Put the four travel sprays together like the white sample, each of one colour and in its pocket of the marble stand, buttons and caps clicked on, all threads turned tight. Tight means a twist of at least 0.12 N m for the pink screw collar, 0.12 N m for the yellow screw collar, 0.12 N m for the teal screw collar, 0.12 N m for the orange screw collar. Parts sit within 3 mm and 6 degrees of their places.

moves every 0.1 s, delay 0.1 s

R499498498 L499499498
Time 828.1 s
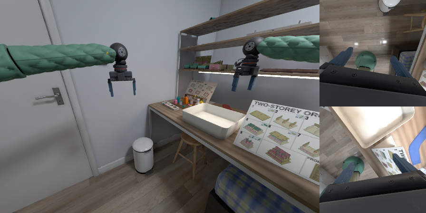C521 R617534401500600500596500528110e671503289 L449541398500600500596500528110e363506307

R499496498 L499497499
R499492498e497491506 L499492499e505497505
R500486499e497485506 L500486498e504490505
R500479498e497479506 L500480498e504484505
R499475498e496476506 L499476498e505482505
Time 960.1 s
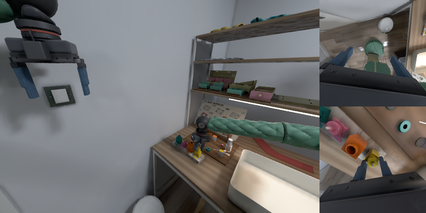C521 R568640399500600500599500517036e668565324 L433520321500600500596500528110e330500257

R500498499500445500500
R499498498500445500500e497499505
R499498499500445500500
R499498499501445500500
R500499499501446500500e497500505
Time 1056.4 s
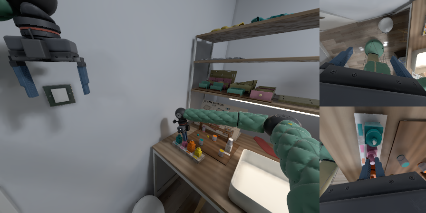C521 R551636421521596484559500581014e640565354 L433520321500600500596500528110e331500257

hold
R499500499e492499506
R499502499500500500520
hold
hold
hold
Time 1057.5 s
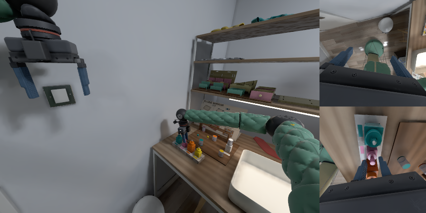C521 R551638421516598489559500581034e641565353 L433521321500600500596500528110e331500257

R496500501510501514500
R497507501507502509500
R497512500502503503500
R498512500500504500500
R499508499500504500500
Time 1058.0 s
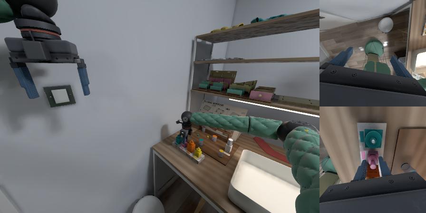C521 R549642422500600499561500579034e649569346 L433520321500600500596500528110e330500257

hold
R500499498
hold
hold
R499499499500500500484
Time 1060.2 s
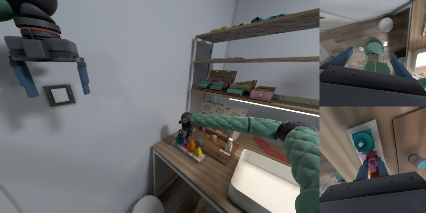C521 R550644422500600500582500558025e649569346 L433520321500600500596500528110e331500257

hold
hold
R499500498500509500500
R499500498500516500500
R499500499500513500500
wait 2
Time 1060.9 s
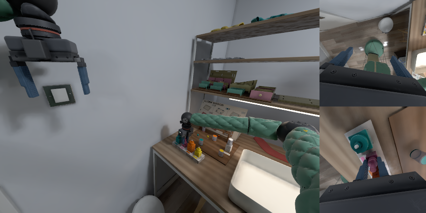C521 R550644422500600500589500546026e649569346 L433520321500600500596500528110e331500257

R500499498500510500500
R500499498500517500500
R499499498500514500500
R499499499
hold
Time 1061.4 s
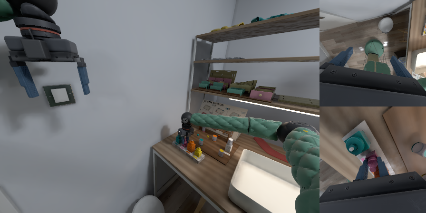C521 R550644422500600500595500532026e649570346 L433520321500600500596500528110e331500257

hold
R499498499500500500510
R499497499500500500509
R499498499
R500500498500502500500
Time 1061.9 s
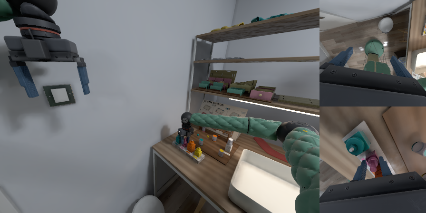C521 R550644422500600499595500532035e649570346 L433520321500600500596500528110e331500257

hold
hold
hold
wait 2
R499485499e496494504
R501472500501499500500e497491503
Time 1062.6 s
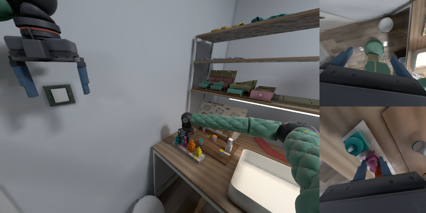C521 R550644422500600499595500531035e649570346 L433520321500600500596500528110e331500257

R507463504501493500500e501488500
R516464508500485500493
R527476515500475500500
R535493519500468500500
R540507521500465499500
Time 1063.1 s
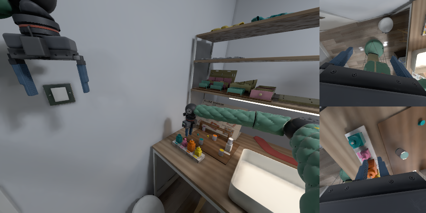C521 R558628427500600500583500555028e652563343 L433519321500600500596500528110e331499257

R540509521500463500500e503501497
R539509521500463500500
R539508521501464500500
R538509520501464499500
R538508521501464499500
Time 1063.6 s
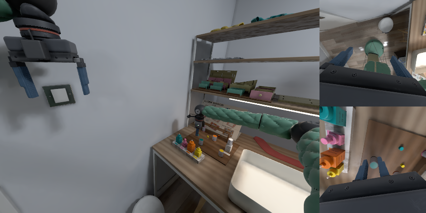C521 R580635439500600500531500595028e656566339 L433520321500600500596500528110e330500257

R538509521500464500500
R540509521500464500500e496502504
R539509521501464500500
R538508520501464499500
R536510519501466499500
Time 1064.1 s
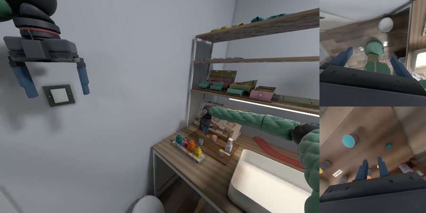C521 R600641451500600500466500594028e657567338 L433520321500600500596500528110e330500257

R531512517501471500500
R519515510500482500500
R506516503500493499500
R500510499501498499500
R499502498
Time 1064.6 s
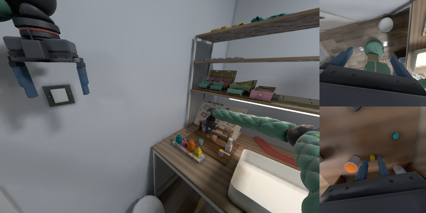C521 R611649457500600500436501577028e655571340 L433520321500600500596500528110e330500257

hold
hold
R500499499
hold
R499499499
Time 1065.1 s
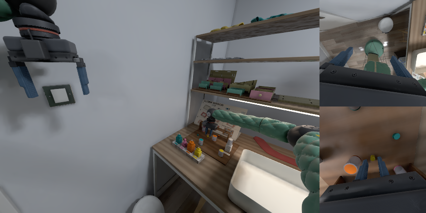C521 R611650457500600500436500576028e655571340 L433520321500600500596500528110e330500257

R499503499e493501507
R498508498e492502508
R498510498
R499509498
hold
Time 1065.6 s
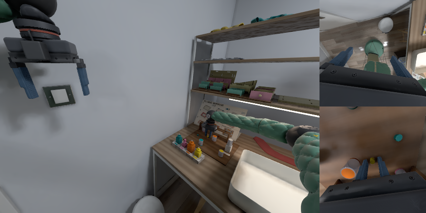C521 R611655457501600500436500577028e654572340 L433521321500600500596500528110e330500257

hold
R499497499500500500480
hold
hold
hold
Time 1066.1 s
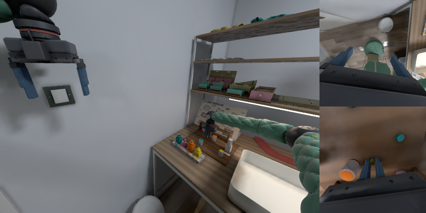C521 R611656457500600500436500577014e654572340 L433520321500600500596500528110e330500257

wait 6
R498487496
R494478491
R484474478
R475476465
R469477458
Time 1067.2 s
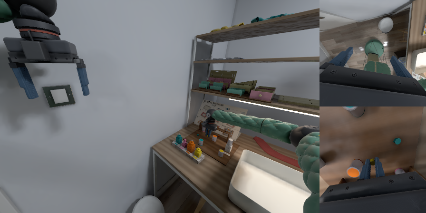C521 R608649453501600500436500577014e657570337 L433521321500600500596500528110e330500257

R467479455499501501500e511492488
R467481455
R466481455
R466481454
R466482454
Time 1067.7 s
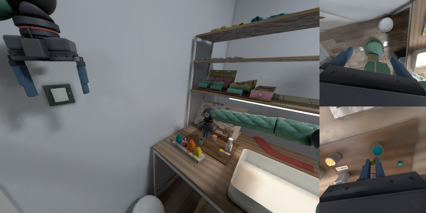C521 R591638430500600501436500577014e665566328 L433519321500600500596500528110e330500257

R465481453500501500500
R466482455
R468484457e500497500
R471488462e498496503
R480497473
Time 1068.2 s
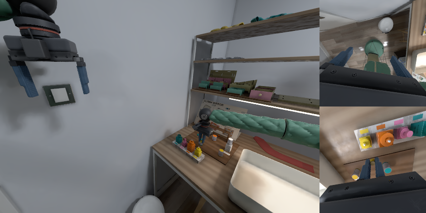C521 R574629407500600501437499578014e669565323 L433520321500600500596500528110e330500258

R489506485
R496506494
R498502498
hold
hold
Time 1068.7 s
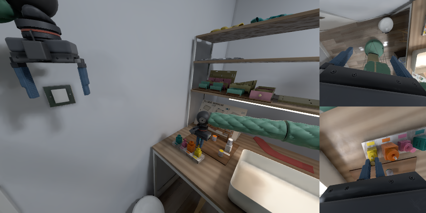C521 R568631399500600500437500578014e669565323 L433520321500600500596500528110e330500258

hold
hold
R500499499
hold
hold
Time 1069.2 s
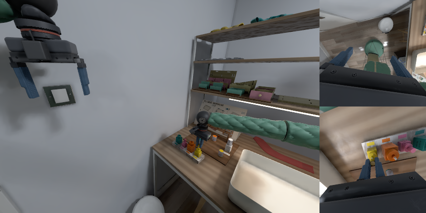C521 R568631399500600500437500578014e669565323 L433520321500600500596500528110e330500258

hold
R499499498
R499501498
R499504499
R499505499
hold
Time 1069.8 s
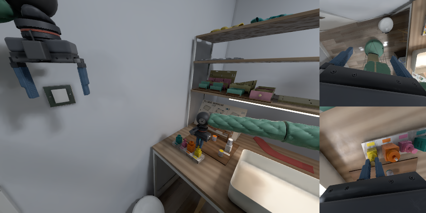C521 R568633399500600500437500578014e669565323 L433520321500600500596500528110e330500258

R500501499
hold
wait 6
R499506499
R499511499
R500515499
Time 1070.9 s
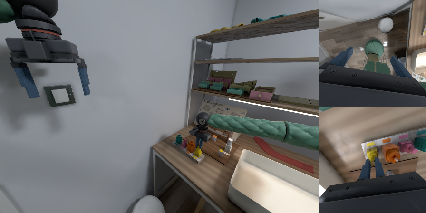C521 R568633400500600500437500578014e669566324 L433520322500600500596500528110e330500258

R500517499
R500516499
hold
hold
hold
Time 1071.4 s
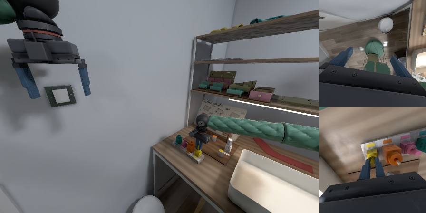C521 R568636400500600501437500578014e669567325 L433520322500600500596500528110e331500259

R500500499
R500495499
R499493499
R499494498
hold
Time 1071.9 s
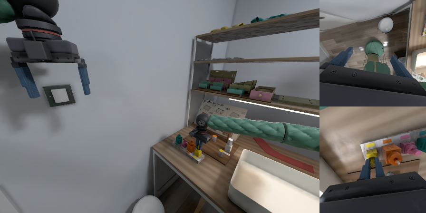C521 R568636399500600500437500578014e669566324 L433520322500600500596500528110e330500258

hold
hold
hold
R500500499
R500502499500500500522
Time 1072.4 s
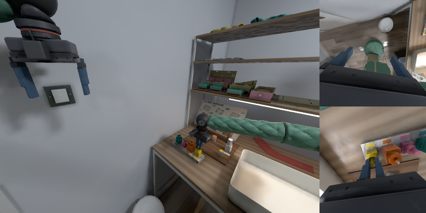C521 R568635399500600500437500578014e669566324 L433520321500600500596500528110e330500258

hold
hold
hold
hold
hold
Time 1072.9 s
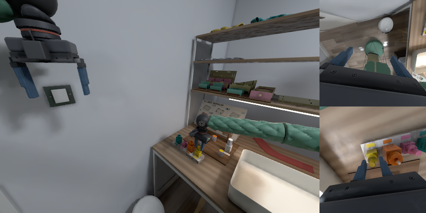C521 R568636399500600500437500578036e669567324 L433520321500600500596500528110e330500258

R499494499500521500500
R500491499500542500500e497497505
R500493498500550500500e497497504
R499496498500551500500e496501505
R499498498500551500500e497500505
